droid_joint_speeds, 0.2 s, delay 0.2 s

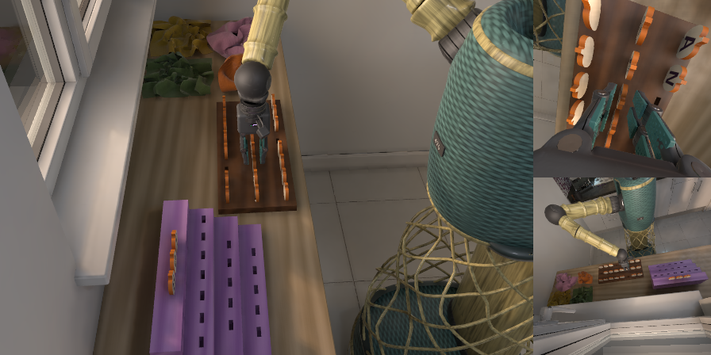R joints 128 40 34 125 -80 -52 158, 593 -211 75, 0 -1 -100, 100 -3 0, 30. Torso joints 665. Camera 669 877 1026, -7 -72 -69, -100 9 1

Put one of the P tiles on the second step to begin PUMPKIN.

[-0.04, -0.02, -0.03, -0.01, -0.04, 0.05, 0.02, 0.73, 0.000]
